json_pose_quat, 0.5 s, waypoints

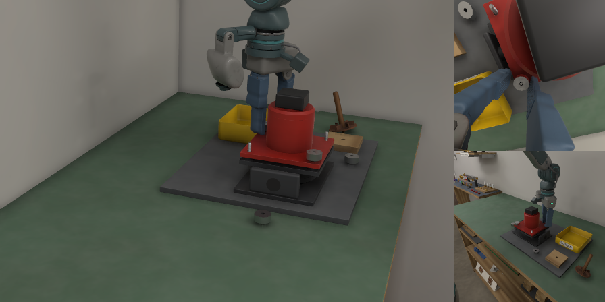R 656 81 86, 0 0 -100, 30 95 0, 34. Camera 40 1086 488, 53 -77 -36, -82 -58 4
{"arm": {"position": [0.656, 0.081, 0.086], "rotation": [0.001, 0.153, 0.988, 0.002], "gripper": 0.034}}

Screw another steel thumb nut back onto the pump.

{"arm": {"position": [0.654, 0.079, 0.086], "rotation": [0.001, 0.108, 0.994, 0.001], "gripper": 0.000}}
